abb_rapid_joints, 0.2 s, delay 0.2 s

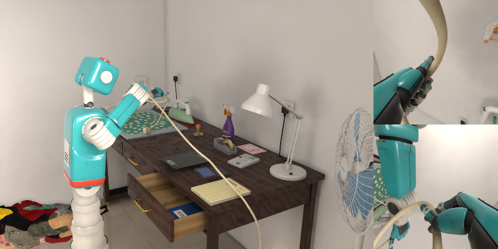R joints 133 -14 -109 67 60 0 13, 365 260 501, 73 55 -41, -46 83 31, 0, tips 29 31 77, 14 26 80, 2 17 75, -7 28 37, -14 28 33. L joints 74 41 -27 48 19 -14 -7, 562 394 438, 73 53 -43, -61 22 -76, 0, tips 40 -65 52, 15 -31 38, 3 -29 35, -8 -28 31, -19 -28 31. Torso joints 308. Camera -281 -1344 832, 48 83 -28, 87 -50 0
T_ROB_R: MoveAbsJ [132.6,-14.2,-108.9,66.6,59.7,0.4,13.5], vmax, fine, tool0;
T_ROB_R: g_MoveTo 0.0;
T_ROB_R: Set_thumb [28.6,31.3,76.7];
T_ROB_R: Set_index [13.8,25.9,80.0];
T_ROB_R: Set_middle [1.7,17.2,75.3];
T_ROB_R: Set_ring [-6.7,28.2,36.6];
T_ROB_R: Set_little [-14.4,27.8,33.3];
T_ROB_L: MoveAbsJ [74.2,40.8,-26.7,47.7,19.1,-14.2,-7.3], vmax, fine, tool0;
T_ROB_L: g_MoveTo 0.0;
T_ROB_L: Set_thumb [39.9,-64.8,52.1];
T_ROB_L: Set_index [15.3,-31.1,38.2];
T_ROB_L: Set_middle [3.4,-29.2,35.2];
T_ROB_L: Set_ring [-7.8,-28.3,31.4];
T_ROB_L: Set_little [-19.2,-27.8,31.0];
Set_torso [308.1];

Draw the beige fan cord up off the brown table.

T_ROB_R: MoveAbsJ [141.5,-2.4,-109.6,80.2,61.5,1.5,16.7], vmax, fine, tool0;
T_ROB_R: Set_thumb [14.7,46.3,70.0];
T_ROB_R: Set_index [10.8,19.1,76.2];
T_ROB_R: Set_ring [-7.1,27.6,37.2];
T_ROB_R: Set_little [-14.1,27.9,33.2];
T_ROB_L: MoveAbsJ [69.9,37.4,-18.5,66.9,6.9,-31.9,-2.0], vmax, fine, tool0;
T_ROB_L: Set_thumb [41.9,-63.6,52.5];
T_ROB_L: Set_index [15.4,-33.0,36.4];
T_ROB_L: Set_middle [3.2,-31.4,34.5];
T_ROB_L: Set_ring [-8.3,-30.7,30.5];
T_ROB_L: Set_little [-19.0,-28.6,30.7];
